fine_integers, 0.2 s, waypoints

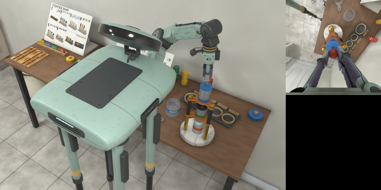R 439 -234 411, 4 -9 -100, 93 36 0, 24. Base. Camera -654 -571 1253, 63 40 -66, 55 -84 2
43887,-23430,41106,17293,25228,-787,2394,0,0,0

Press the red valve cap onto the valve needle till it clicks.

43763,-23587,40606,17549,25118,-956,1150,-16,11,0
